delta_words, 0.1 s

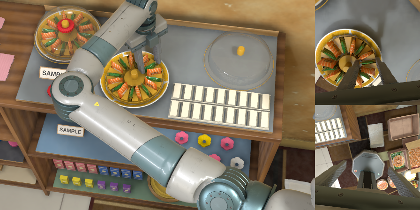R 427 1068 575, 0 100 0, 88 0 -47, 128. L -41 1325 935, 6 100 -8, 80 0 59, 51. Base. Camera 2213, -1 86 51, 100 1 0

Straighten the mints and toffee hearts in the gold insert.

R right 0 L up 5 tipaway 1 close 2 B500500500
